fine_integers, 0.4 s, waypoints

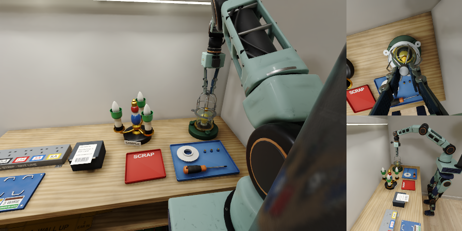R 674 -114 267, 0 0 -100, 2 -100 0, 25. Base. Camera -87 187 580, 85 -13 -51, -14 -99 2
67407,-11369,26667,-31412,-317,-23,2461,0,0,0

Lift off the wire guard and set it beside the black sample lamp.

68483,-7044,31882,-31418,-331,-18,0,-2,4,2
